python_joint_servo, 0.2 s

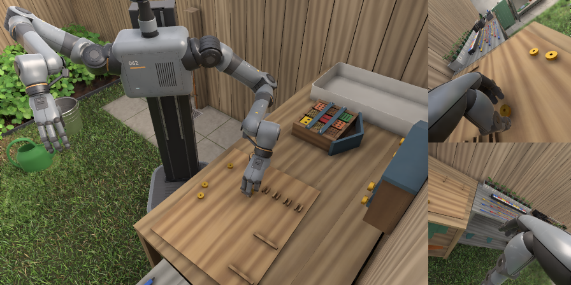R joints 51 126 -33 143 109 -46 28, 452 -260 323, 0 1 -100, 94 34 1, 96, tips 17 -13 122, 29 106 123, 6 107 125, -18 107 121. L joints -10 52 1 120 60 -64 -11, 483 346 42, -1 0 -100, -86 50 0, 39, tips 17 -19 124, 26 -75 125, 6 -74 125, -13 -40 66. Torso joints 630. Base. Camera 1196 232 946, -73 -1 -68, 3 100 -5
right.servo_j([0.893, 2.194, -0.582, 2.496, 1.899, -0.811, 0.491])
right.gripper.move(0.096)
right.move_thumb(0.017, -0.013, 0.122)
right.move_index(0.029, 0.106, 0.123)
right.move_middle(0.006, 0.107, 0.125)
right.move_ring(-0.018, 0.107, 0.121)
left.servo_j([-0.175, 0.903, 0.020, 2.097, 1.040, -1.115, -0.195])
left.gripper.move(0.039)
left.move_thumb(0.017, -0.019, 0.124)
left.move_index(0.026, -0.075, 0.125)
left.move_middle(0.006, -0.074, 0.125)
left.move_ring(-0.013, -0.040, 0.066)
torso.move(0.630)
base.move(0.000, 0.000, 0.000)

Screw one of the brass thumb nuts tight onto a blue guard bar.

left.servo_j([-0.174, 0.897, 0.008, 2.089, 1.031, -1.106, -0.198])
left.move_ring(-0.013, -0.040, 0.067)
